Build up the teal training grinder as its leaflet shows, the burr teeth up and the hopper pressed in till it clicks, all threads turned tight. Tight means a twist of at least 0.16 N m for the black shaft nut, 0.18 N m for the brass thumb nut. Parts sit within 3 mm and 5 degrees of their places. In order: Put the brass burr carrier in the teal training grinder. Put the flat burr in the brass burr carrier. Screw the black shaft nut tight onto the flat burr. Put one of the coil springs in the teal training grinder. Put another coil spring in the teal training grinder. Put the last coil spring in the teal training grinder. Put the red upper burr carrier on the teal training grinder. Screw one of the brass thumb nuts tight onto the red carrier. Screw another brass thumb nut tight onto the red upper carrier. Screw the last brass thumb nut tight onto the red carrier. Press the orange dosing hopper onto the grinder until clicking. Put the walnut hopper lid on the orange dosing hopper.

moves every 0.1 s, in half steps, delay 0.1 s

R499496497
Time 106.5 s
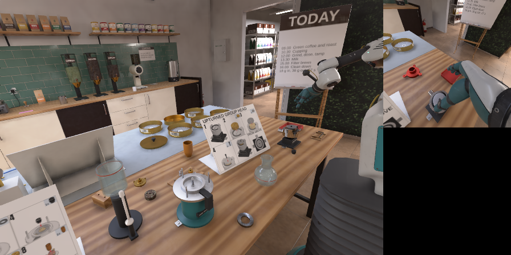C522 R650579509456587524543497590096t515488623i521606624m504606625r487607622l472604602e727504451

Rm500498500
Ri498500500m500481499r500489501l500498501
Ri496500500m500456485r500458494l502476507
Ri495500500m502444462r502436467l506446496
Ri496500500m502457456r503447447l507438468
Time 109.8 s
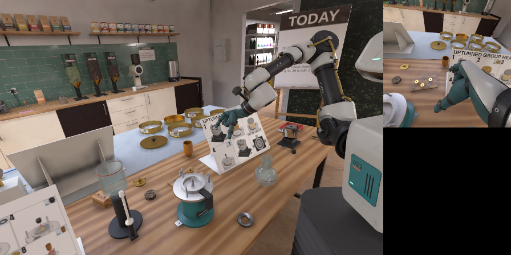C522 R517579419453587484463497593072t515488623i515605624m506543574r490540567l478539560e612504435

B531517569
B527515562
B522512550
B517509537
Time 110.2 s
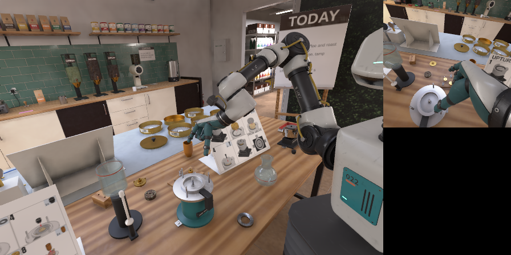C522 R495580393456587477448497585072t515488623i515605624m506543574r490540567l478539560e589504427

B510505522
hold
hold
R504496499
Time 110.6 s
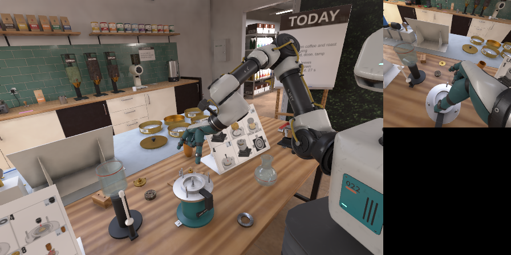C522 R489579384457587474444497582072t515488623i515605624m506543574r490540567l478539560e579505422

hold
hold
hold
hold
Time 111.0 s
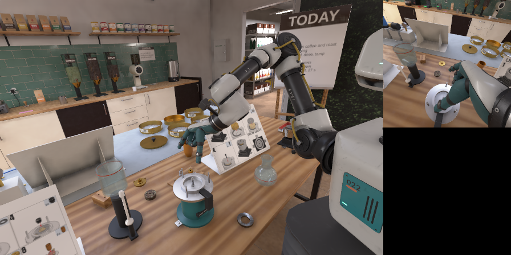C522 R489579384457587474444497582072t515488623i515605624m506543574r490540567l478539560e578504421

hold
R482508504495506496500t500503501i500494501
R461520509489512490500t500512501i500483501
R443534515484516486500i500484501
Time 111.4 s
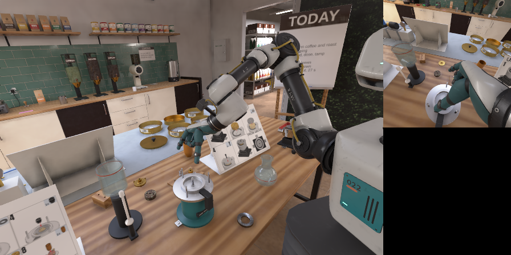C522 R487581385458587473446500584069t515489623i515602625m506543574r490540567l478539560e577504421

R438538524482518485500t500513500i500487500
R437546532482520485500t500511500i500487500
R442550536484522486500t500513500i500487500
R449554541486522486500t500514500i500487500
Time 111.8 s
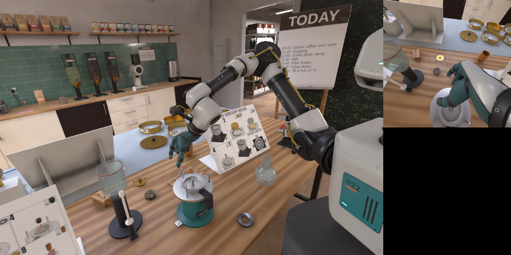C522 R472592392465588467460518590039t515507624i515580625m506543574r490540567l478539560e560511423

R454556545486524486500t500512500i500490500
R460558551488522487500t500510500i500496500
R466558553489522490500t500509500i500496500
R470558557493522491500t500505499i500492499r500500499l501501499
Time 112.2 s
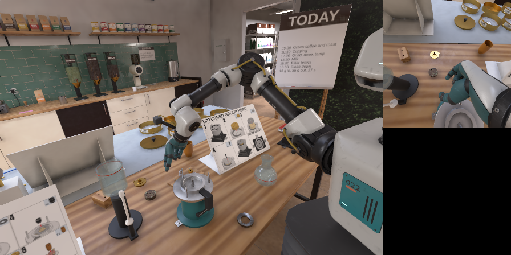C522 R464603401468588464475528593023t515519624i516571625m506543574r490540567l478539560e552518425

R476558559493522491500t500502500i499498500l501500500
R481556557495520492500t500507499i500493499l500500499
R487548553496518494500t501518495i502484495m500500497r500500497l500500498
R494530534499512497500t500503500i500498500m500501500r500501500l500501500
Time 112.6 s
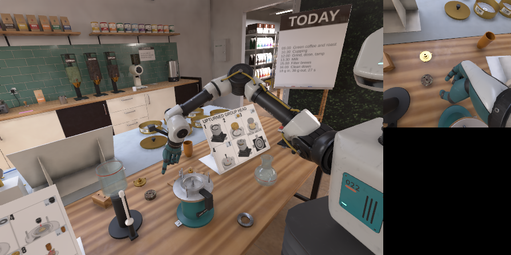C522 R459617414468588465493535593009t515529623i516562624m506543573r490540565l478539559e543529428

R500512517501506498500t500495501i499507501m500500501r500500501l500500501
Rr500500502
R503496499500502500500
hold
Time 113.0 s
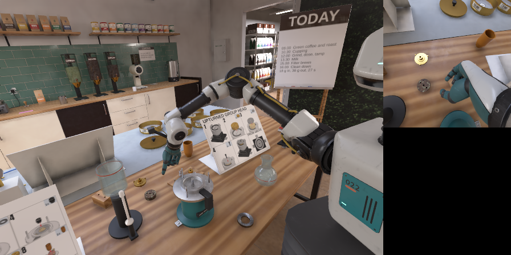C522 R458619417468588465496535594016t515525624i515569625m506543574r490540566l478539560e543530428

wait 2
R503496499
hold
R503492497
hold
R505494498
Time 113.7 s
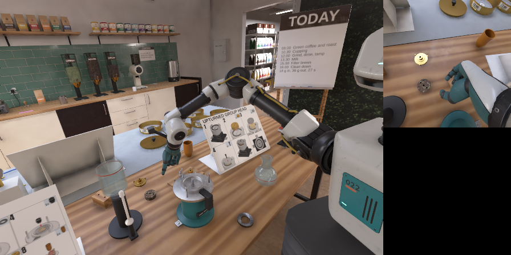C522 R458619417468588465496535594017t515524624i515569625m506543574r490540566l478539560e543530428

hold
hold
hold
hold
R501494498499502502500
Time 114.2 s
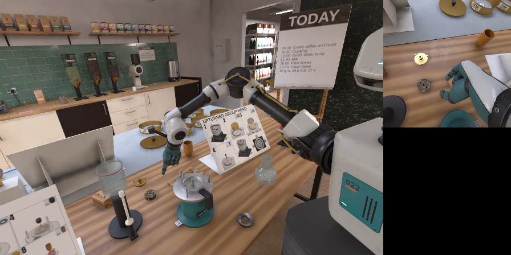C522 R458618417468588465496535594017t515524624i515569625m506543574r490540566l478539560e543530428

R497492497497504503500
R494490493492508505500
R490488492488514510500
R486484493483520513500
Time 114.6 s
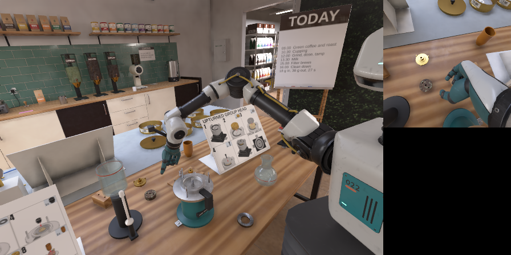C522 R457617416464586464499539592017t515524624i515569625m506543574r490540566l478539560e543530428

R482482491479526516500
R478478490477530517500
R476474491472534519500
R473468492466538522500
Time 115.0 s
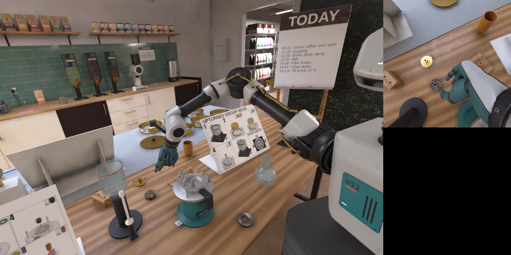C522 R452614414448575460511553584017t515524624i515569625m506543574r490540566l478539560e544530429

R470464495461542524500
R467458497457546525500
R466454500452550525500
R466452505449554524500
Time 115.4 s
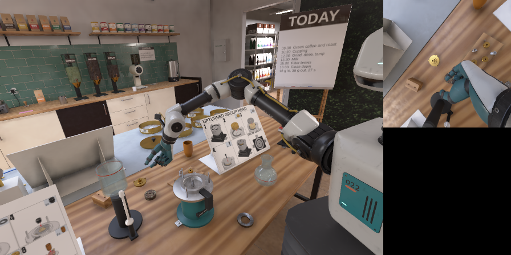C522 R444606413424553462523577560017t515524624i515569625m506543574r490540566l478539560e546532432

R465448508444556524500
R465444513440558525500
R468442518435560525500
R470440525432562524500
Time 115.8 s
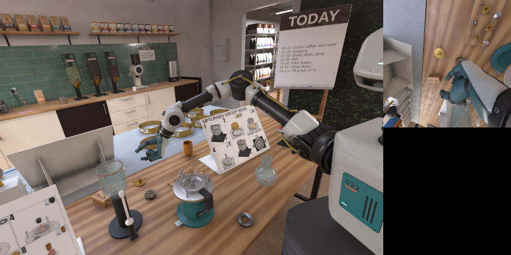C522 R435595417405526482524596513017t515524624i515569625m506543574r490540566l478539560e548534434

R474438529427560524500
R477438534423560525500
R479438539421560524500
R482440543420558522500
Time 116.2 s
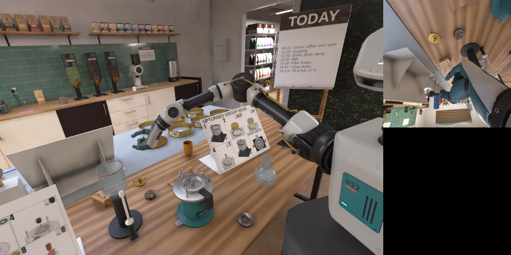C522 R429582425402509516501590456017t515524624i515569625m506543574r490540566l478539560e550536437

R486440544415556522500
R489442547413554523500
R492446550412552525500
R496448552412550525500
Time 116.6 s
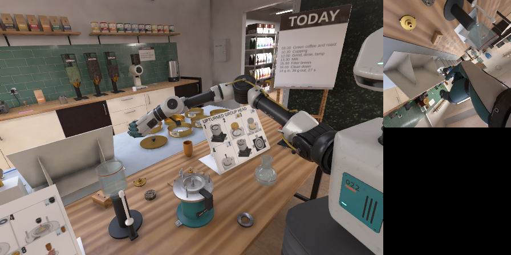C522 R425570437415517550459540418017t515524624i515569625m506543574r490540566l478539560e553540440

R500450553412546525500
R502452552416542527500
R506454553418540527500
R509458552420536526500
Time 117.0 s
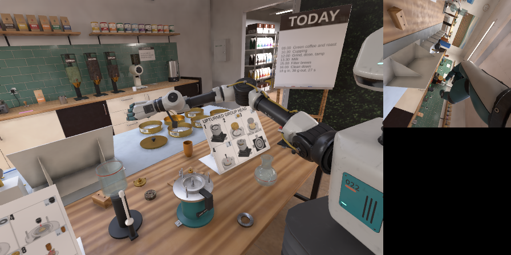C522 R424562448427535559434487426017t515524624i515569625m506543574r490540566l478539560e554542442

R511460551422532527500
R513464552428530527500
R514466550432528528500
R514470548437526526500
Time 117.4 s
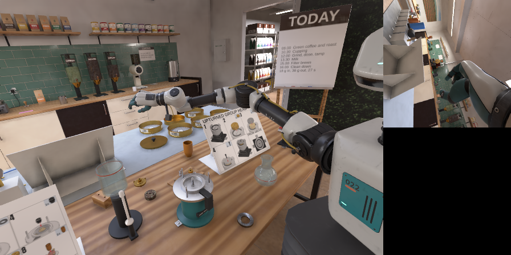C522 R426556461431554549429438467017t515524624i515569625m506543574r490540566l478539560e556546445

R516472544442524526500
R516474542446520525500
R516478538451518523500
R517482536458516521500
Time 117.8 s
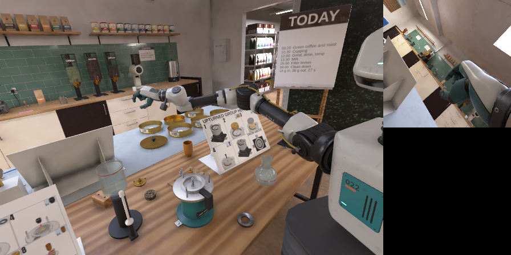C522 R427552469428558538437422502017t515524624i515569625m506543574r490540566l478539560e557548446

R515484529466514517500
R514486526471512515500
R512488519476510513500
R510490514482508508500
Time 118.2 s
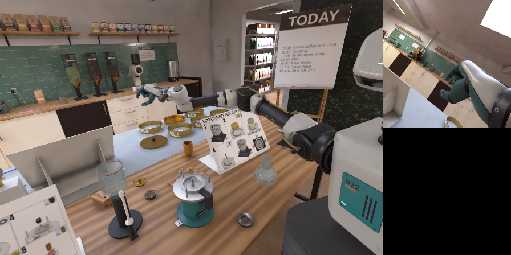C522 R429550475424558530448419527017t515524624i515569625m506543574r490540566l478539560e558550447

R508492507489504507500
hold
hold
hold
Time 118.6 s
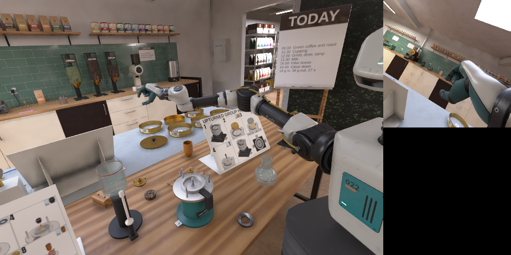C522 R429549477423557528452419534017t515524624i515569625m506543574r490540566l478539560e558550447

hold
hold
R508494496
hold
R508494496
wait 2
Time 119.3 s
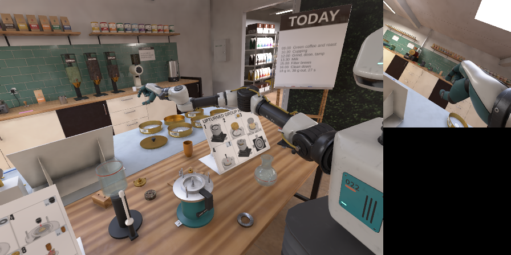C522 R430549477423557528452419534017t515524624i515569625m506543574r490540566l478539560e559551447

hold
R515478493499504502500
R523460489500508506500
R531446486499508508500
R536446483500510506500
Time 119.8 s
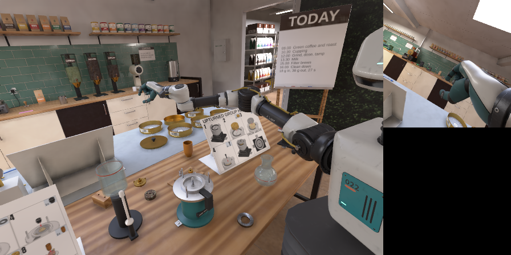C522 R432544476423555531455418536017t515524624i515569625m506543574r490540566l478539560e561552448

R538448482499510504500
R539452480497508501500
R539458476496506499500
R540462472498506495500
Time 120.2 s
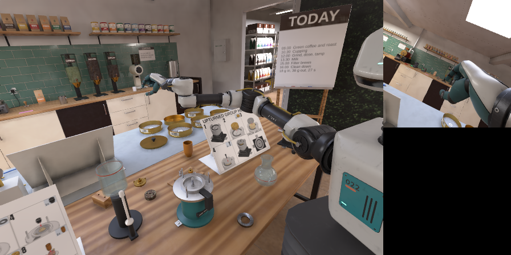C522 R439534472423554534459418539017t515524624i515569625m506543574r490540566l478539560e564555450

R541468468498504493500
R542468466499502491500
R542474462500498487500
R543476458501496485500
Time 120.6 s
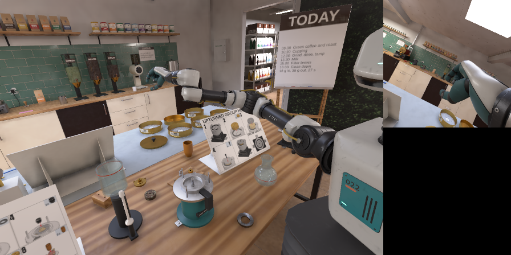C522 R446529467427558535457420542017t515524624i515569625m506543574r490540566l478539560e565557451

R542478456503494486500
R539482457503494486500
R526488469502496490500
R514492484502498494500
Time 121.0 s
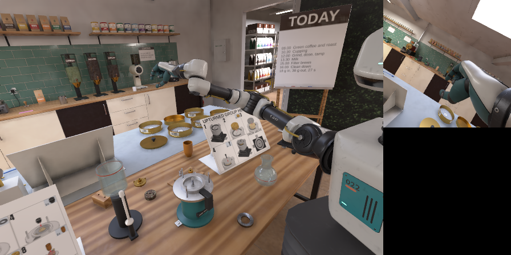C522 R455526459431564534448424539017t515524624i515569625m506543574r490540566l478539560e567558451

hold
hold
hold
hold
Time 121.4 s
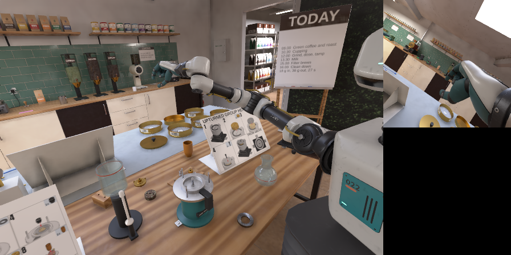C522 R456526457433566534445425537017t515524624i515569625m506543574r490540566l478539560e567558451

R503494497
hold
R501494498
hold
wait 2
